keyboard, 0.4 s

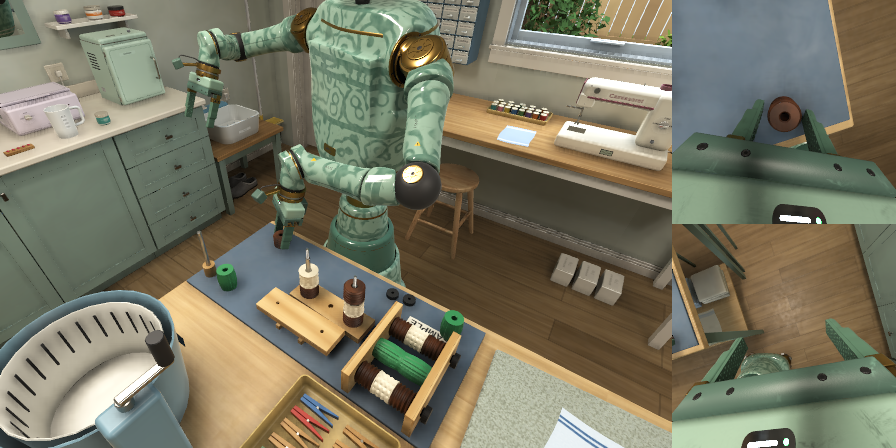R -409 430 1061, -30 90 -32, -73 0 68, 110. L -140 616 730, -24 97 -11, -37 1 93, 55. Base. Camera 650, 0 62 79, 100 0 0

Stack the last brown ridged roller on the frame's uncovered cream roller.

L> a1 f3 x54
